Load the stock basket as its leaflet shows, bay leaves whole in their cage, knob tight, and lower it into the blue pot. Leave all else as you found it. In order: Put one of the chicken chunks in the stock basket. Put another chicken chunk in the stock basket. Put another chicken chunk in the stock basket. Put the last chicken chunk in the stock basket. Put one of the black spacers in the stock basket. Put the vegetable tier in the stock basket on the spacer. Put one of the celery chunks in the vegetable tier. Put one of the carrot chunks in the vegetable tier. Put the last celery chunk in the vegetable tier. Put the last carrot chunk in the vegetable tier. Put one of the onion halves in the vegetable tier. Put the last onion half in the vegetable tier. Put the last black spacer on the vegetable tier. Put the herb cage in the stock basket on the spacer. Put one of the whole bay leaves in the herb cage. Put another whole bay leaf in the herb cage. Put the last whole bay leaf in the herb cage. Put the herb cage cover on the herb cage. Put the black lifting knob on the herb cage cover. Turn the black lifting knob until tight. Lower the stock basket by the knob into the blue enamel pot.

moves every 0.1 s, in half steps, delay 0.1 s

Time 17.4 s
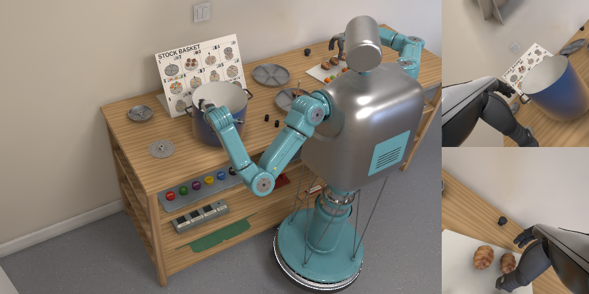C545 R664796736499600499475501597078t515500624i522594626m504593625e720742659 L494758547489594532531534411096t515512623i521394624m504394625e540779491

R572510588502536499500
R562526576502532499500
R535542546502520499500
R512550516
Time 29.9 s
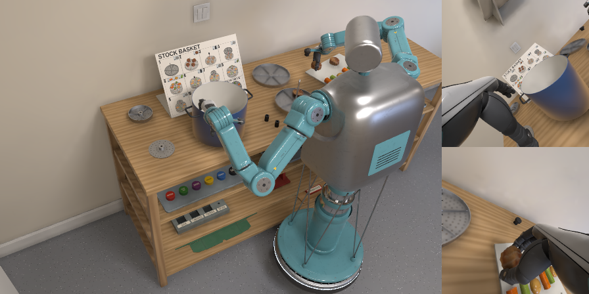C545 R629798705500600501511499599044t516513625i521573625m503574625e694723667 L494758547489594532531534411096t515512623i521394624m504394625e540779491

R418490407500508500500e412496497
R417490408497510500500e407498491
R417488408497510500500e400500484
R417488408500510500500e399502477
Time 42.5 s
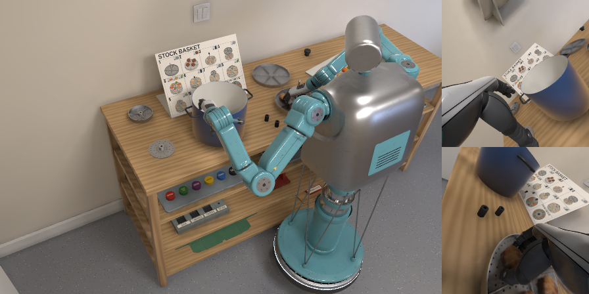C545 R596813637500600500404500529047t515512624i521574625m504575625e676736667 L494758547489594532531534411096t515512623i521394624m504394625e540779491

Rt500499500i500503500m500503500
Rt500498500i500503500m500503500
Rt500496500i500507500m500506500
Rt500497500
Rt499500500
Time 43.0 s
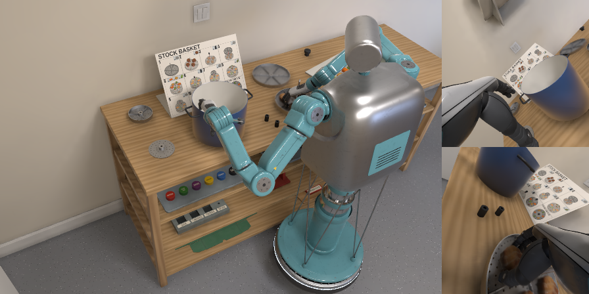C545 R596813637500600500404500529057t515509624i521580625m504581625e676736667 L494758547489594532531534411096t515512623i521394624m504394625e540779491

Rt500502500
R500500500498498501500i500501500
hold
R500500500500500500500
hold
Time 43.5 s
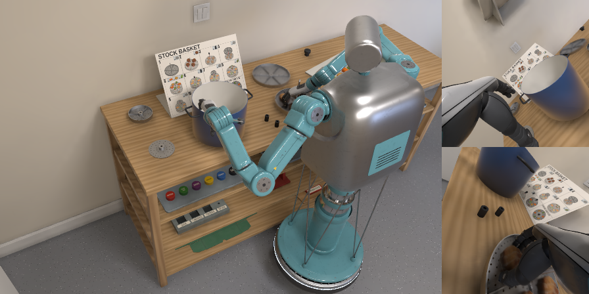C545 R596812638500600500404500528058t515510624i521583625m504583625e677736667 L494758547489594532531534411096t515512623i521394624m504394625e540779491

hold
R495478494498500501500t500505500i500495500m501495500
R487458485494500502500
R469452468486500505500t500505500i500495500m500495500
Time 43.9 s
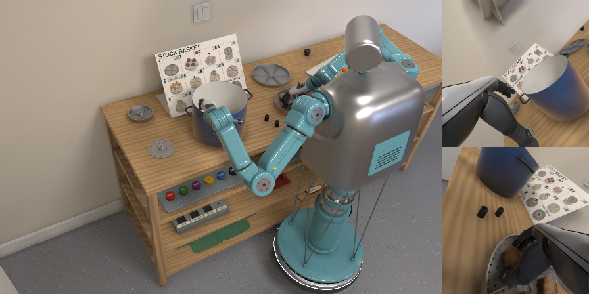C545 R595811637500600499404500528056t515511624i521582625m504582625e677735667 L494758547489594532531534411096t515512623i521394624m504394625e540779491

R454460450477498507500t500504500i500497500e469484495
R440474438470498508500i500497500
R433486433465500509500t500501500i500499500
R438502435467500511500t500502500i500498500m500499500
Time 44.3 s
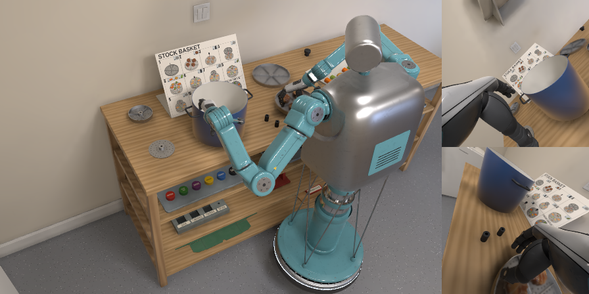C545 R586802627495599484404500528045t515516625i521577625m504577625e671732666 L494758547489594532531534411096t515512623i521394624m504394625e540778491

R448514444471498509500t500501500i499500500
R464526462481498506500i500501500e474540488
R479532479490500504500i500501500e485532492
R491522489m500501500e493522495
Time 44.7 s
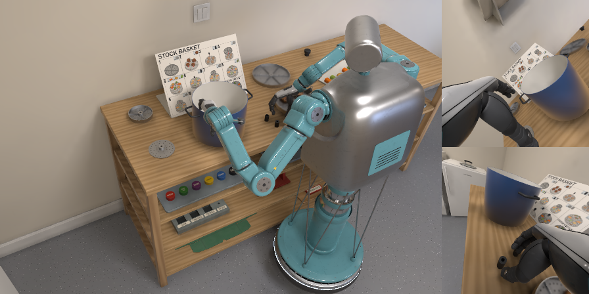C545 R575805614491593464404501527043t515517625i521576625m504576625e663741663 L494758547489594532531534411096t515512623i521394624m504394625e540778491

Re499510498
hold
hold
R500504497498500501500
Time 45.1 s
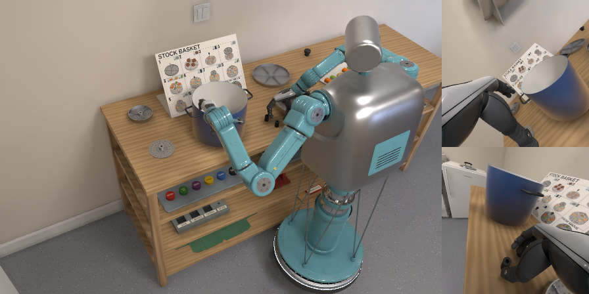C545 R574807613490592463404500527044t515517625i521577625m504577625e662744663 L494758547489594532531534411096t515512623i521394624m504394625e540779491

R499508496
R498512494
R496516493
R498522494
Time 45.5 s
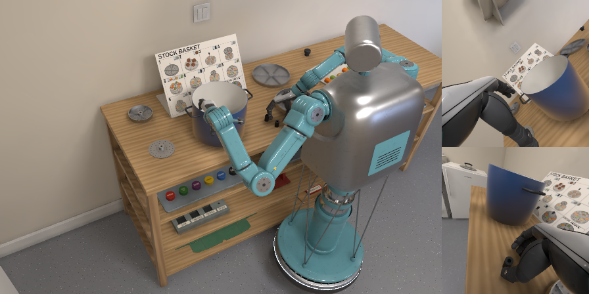C545 R573809612489592462404500527044t515517625i521577625m504577625e661745662 L494758547489594532531534411096t515512623i521394624m504394625e540779491

R500524497
R502516499
hold
R500500500
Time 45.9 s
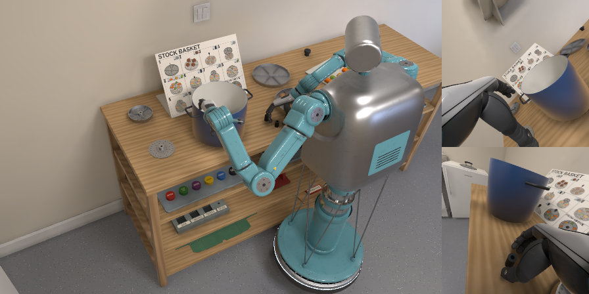C545 R573813611489592462404500527044t515517625i521577625m504577625e661749661 L494758547489594532531534411096t515512623i521394624m504394625e540779491

hold
Rt500503500i500497500m500497500
R498504501t500505500i500495500m500495500
R497508500t500505500i500495500m500495500
Rt500505500i500495500m500495500
Rt500504500i500495500m500495500
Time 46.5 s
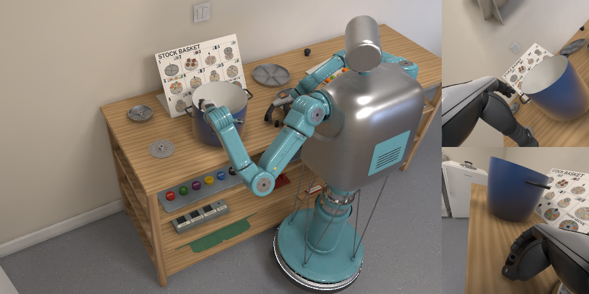C545 R573814611489592462404500527034t516522625i521572625m504572625e661749661 L494758547489594532531534411096t515512623i521394624m504394625e540779491

Rt500504500i500495500m500495500
Rt499505500i500495500m500495500
Rt499505500i500495500m500495500
Rt500505500i500495500m500495500
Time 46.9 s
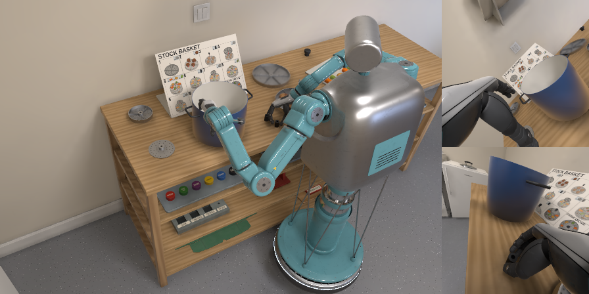C545 R573814611489592462404500527023t515527625i521565625m504566625e661750661 L494758547489594532531534411096t515512623i521394624m504394625e540779491

Rt500505500i500495500m500495500
Rt500505500i500495500m500495500
Rt500503500i500494500m500495500
Rt500503499i500498499m500499499
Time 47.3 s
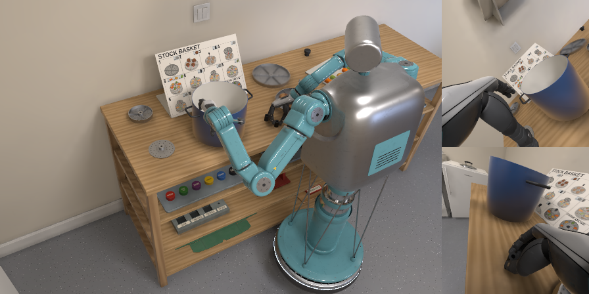C545 R573814611489592462404500527013t515531625i521560626m504560626e661750661 L494758547489594532531534411096t515512623i521394624m504394625e540779491

Rt501510497i500495498m500498498
Rt501516495i499493497m500496498
Rt501517495i499491497m501495498
Rt501511497i499494498m501496499
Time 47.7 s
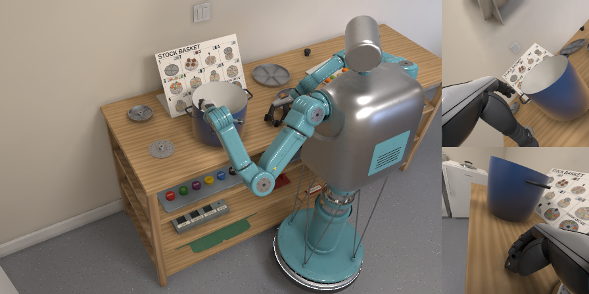C545 R573814611489592462404500527011t515533624i521559625m504560625e661750661 L494758547489594532531534411096t515512623i521394624m504394625e540779491

R500496500i500493498
R500472500e498476504
R504444505t500510497m500495498e504454510
R518426527e526436520
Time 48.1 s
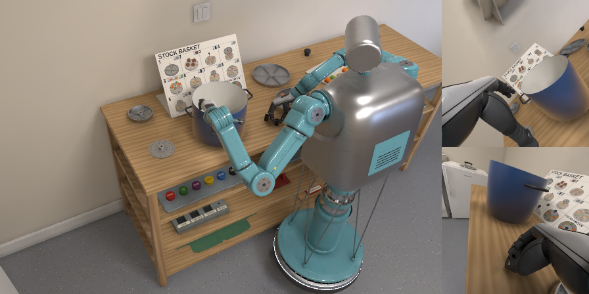C545 R573810611489592462404500527011t516533624i521559626m504561626e661748661 L493758547489594532531534411096t515512623i521394624m504394625e540779491

R535422552e551424525
R547420568500500500500t501511496i499493497e567416521
R551422573t501513496i499492497
R550424576t501514495i499491496m500494497
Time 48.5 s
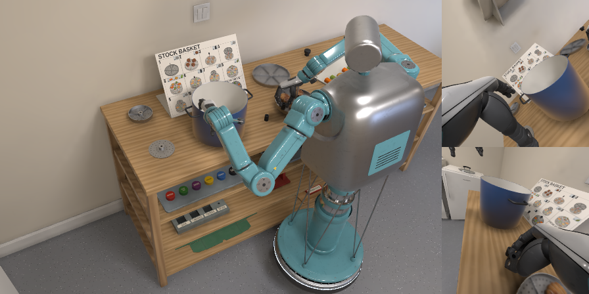C545 R581793623489592462404499527011t515533624i521559625m504560626e670732666 L494758547489594532531534411096t515512623i521394624m504394625e540779491

R552424580t501515495
R553424579
R553426579
R552434577
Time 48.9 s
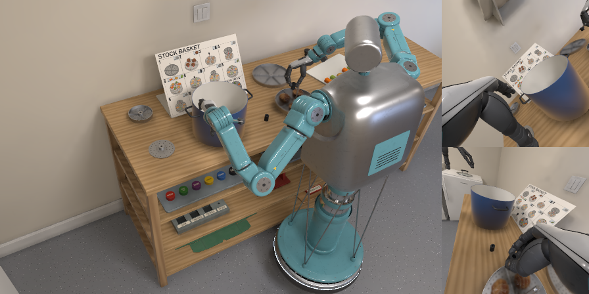C545 R592777639489592462404499527010t515533624i521559625m504560625e688719667 L494758547489594533531534411096t515512623i521394624m504394625e540779491

R547450568
R531490545
R512526519t501513496i500493498m501495498
R502528506t500511497m501496499
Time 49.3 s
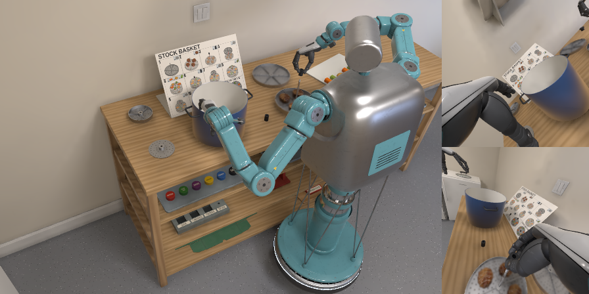C545 R600770651489592462404499527010t515533624i521559625m504560625e701719665 L494758547489594533531534411096t515512623i521394624m504394625e540779491

Rt500510497i499494498
Ri499494498m500496498
Rm500495498
R499502498503500500500
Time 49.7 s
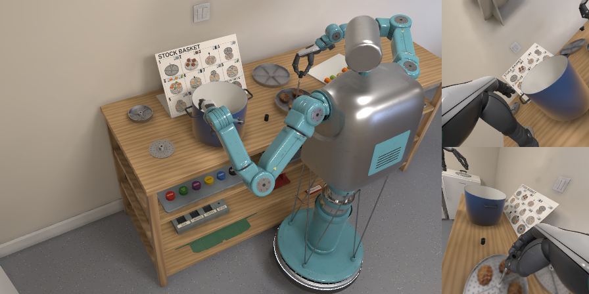C545 R600773652489592462404500527011t515533624i521559625m504560625e701721666 L494758547489594532531534411096t515512623i521394624m504394625e540779491

R499508496513500497500e490478498
R501514492523500496500
R499514493519500497500
R500514497
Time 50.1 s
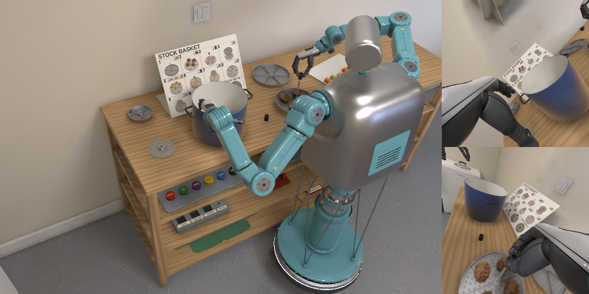C545 R600775651491596472404499527011t515533624i521559625m504560625e699717665 L493758547489594532531534411096t515512623i521394624m504394625e540778491

R500514500
R500512500
R500508500
hold
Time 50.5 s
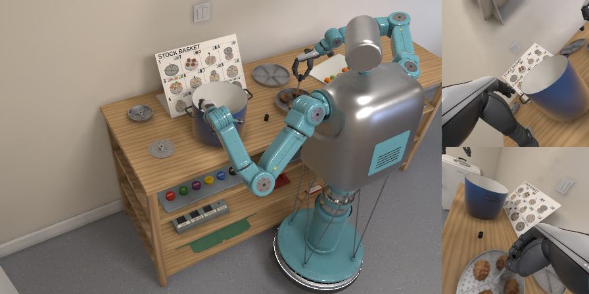C545 R600778651491596474404498527011t515533624i521559625m504560625e699718665 L494758547489594532531534411096t515512623i521394624m504394625e540779491

hold
hold
R500510500t500509498i500495499
R500518500t500508498i500496499m500496498
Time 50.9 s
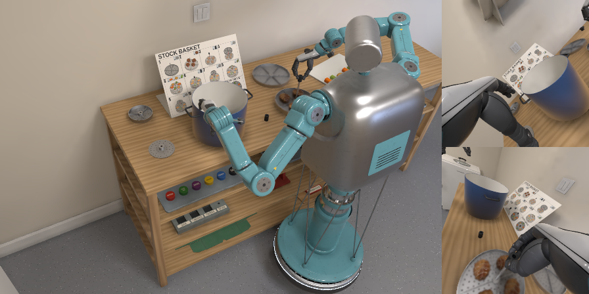C545 R600778651491596474404498527011t515533624i521559625m504560625e699718666 L494758547489594532531534411096t515512623i521394624m504394625e540779491

R500514500t500507498
Rm501497499
Rt500506498i499497499
hold
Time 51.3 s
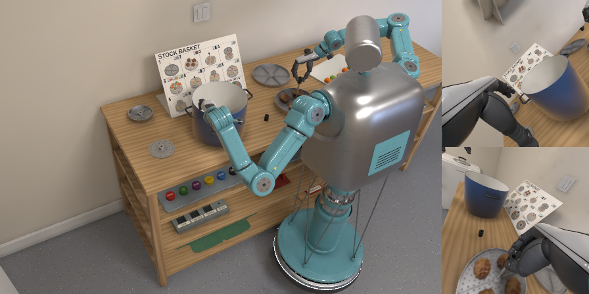C545 R600781651491596473404499527012t515533624i521559625m504560625e698719666 L494758547489594532531534411096t515512623i521394624m504394625e540779491

R500504500
R500518500
R500534500
R500548500
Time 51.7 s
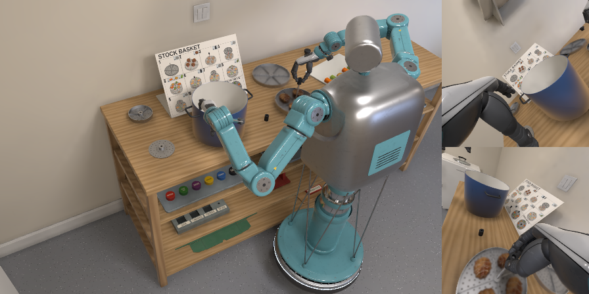C545 R600783651491596473404499527012t515532624i521559625m505561626e698720666 L494758547489594532531534411096t515512623i521394624m504394625e540778491

R500556500e491526505
R500562500e488528505
R500562500e490530504
R500558500i500497499e489530502
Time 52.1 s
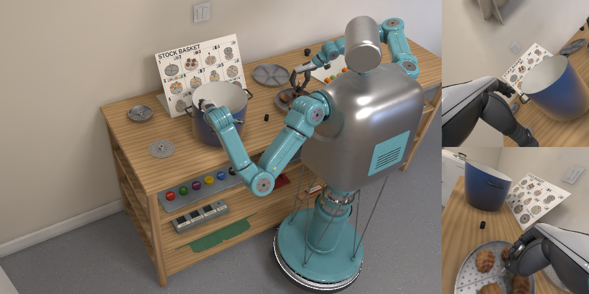C545 R600795651491596473404499527012t515532624i521559625m505561626e696726667 L493758547489594532531534411096t515512623i521394624m504394625e539779491

R500554500t501506499
R500546500
R500534500
R500518500
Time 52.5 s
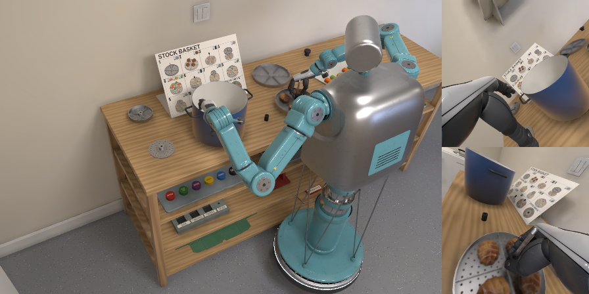C545 R600806651491596473404499527012t516532624i521559625m505560626e694732667 L493758547489594532531534411096t515512623i521394624m504394625e540778491

hold
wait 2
Rt500503499i500498499m500498499
Rt500501500i500499500m500499500
Rt500499500i500501500m500501500
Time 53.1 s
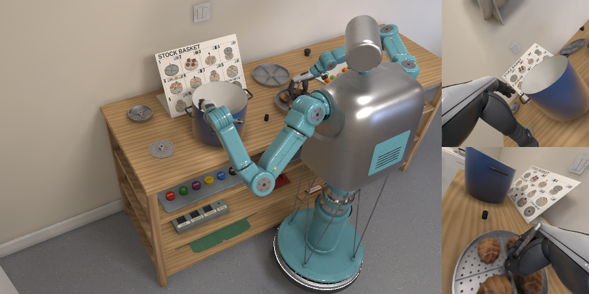C545 R600808651491596473404499527012t516532625i521559625m505561626e694734667 L494758547489594532531534411096t515512623i521394624m504394625e540778491

Rt500498500i500502500m500502500
Rt500498500i500503500m500503500
Rt500497500i500503500m500503500
Rt500493500i500509500m500508500
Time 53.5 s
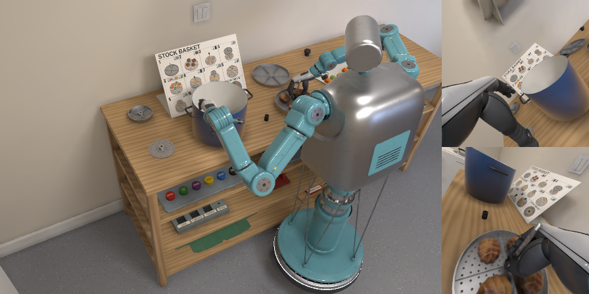C545 R600808651491596473404499527017t515530625i521561625m504563626e694734667 L494758547489594532531534411096t515512623i521394624m504394625e540778491

hold
hold
hold
hold
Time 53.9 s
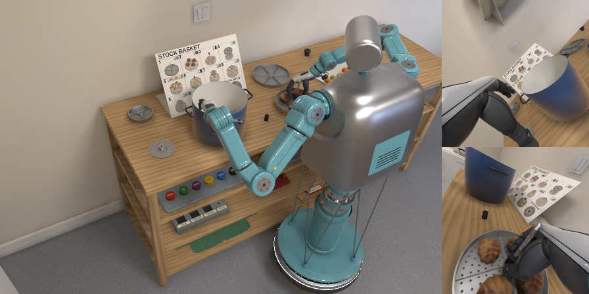C545 R600807651491596473404499527032t515523625i521570625m504571626e694734667 L494758547489594532531534411096t515512623i521394624m504394625e540778491

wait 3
R500476500
R500448500
R500426500
R500414500e512444495
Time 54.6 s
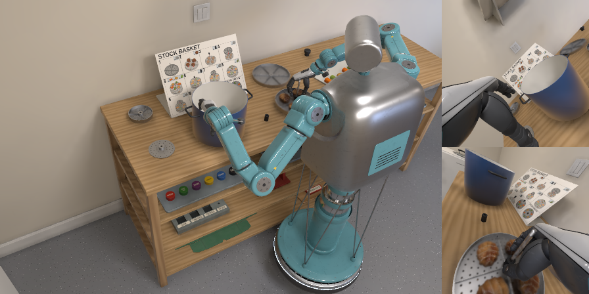C545 R600802651491596474404498527032t515523625i521570625m504571626e695731667 L494758547489594532531534411096t515512623i521394624m504394625e540778491

R502410499
R500416497
R500432497
R500450500
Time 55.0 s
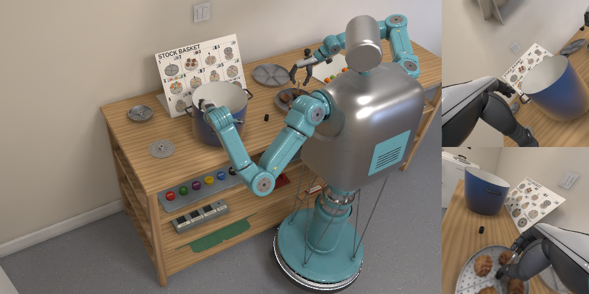C545 R600784651491596474404498527032t515523625i521570625m504571626e698720666 L494758547489594532531534411096t515512623i521394624m504394625e540778491

R498472501
hold
R500500500
hold
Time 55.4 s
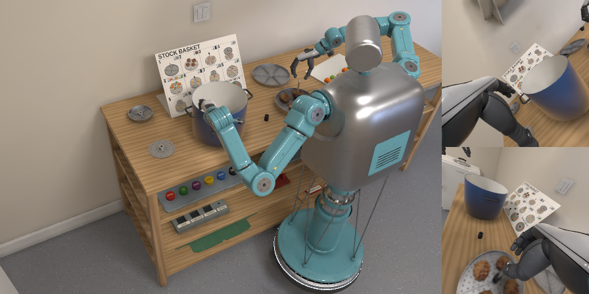C545 R600777651491596473404499527032t515523625i521570625m504571626e699717665 L494758547489594532531534411096t515512623i521394624m504394625e540778491

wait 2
Rt500499500i500502501m500499499
Rt500492501i499510502m500491494
Rt500479501i497520501m501478478
Rt500471499i495529498m501475460
Rt500476498i498524497m499486462
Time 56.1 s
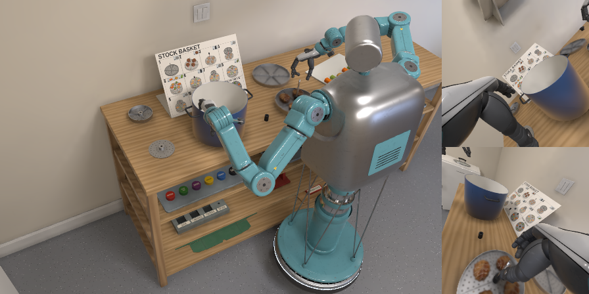C545 R600777651491596473404499527045t515509626i520586627m506553610e699718665 L494758547489594532531534411096t515512623i521394624m504394625e540778491

Rt500484497i498514497m500495477
Ri497505498m501499489
Rm501499494
Rm501500496
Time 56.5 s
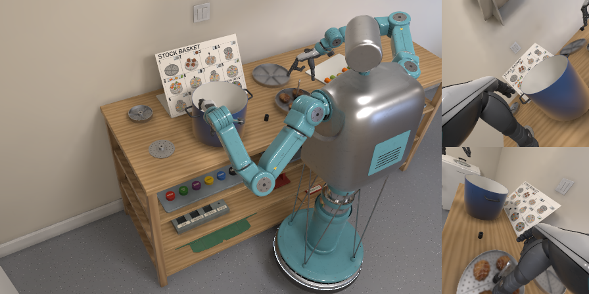C545 R600777651491596473404499527070t515489623i516605624m505543577e699718665 L494758547489594532531534411096t515512623i521394624m504394625e540778491

Rt500504501i500496501
R495490512500508500500t500512502i500488502
R491478529500518500500t500516501i500483501
R481486551500532500500t500513500i500486500e489482499
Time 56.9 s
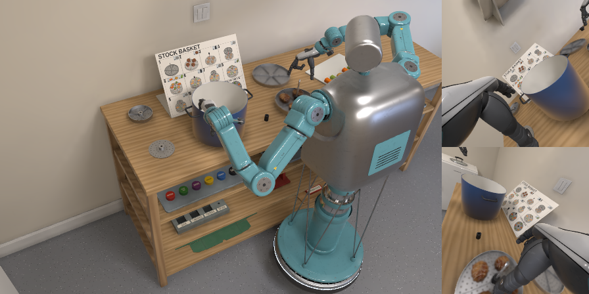C545 R599776653490596474405499531059t515496624i515597625m506543574e699717665 L494758547489594532531534411096t515512623i521394624m504394625e540778491

R474506571500546500500t500510500i500488500e473486503
R468526584500554500500t500511500i500488500
R466536589502558499500t500507500i500494500
R466542589502560499500t500505500i500495500
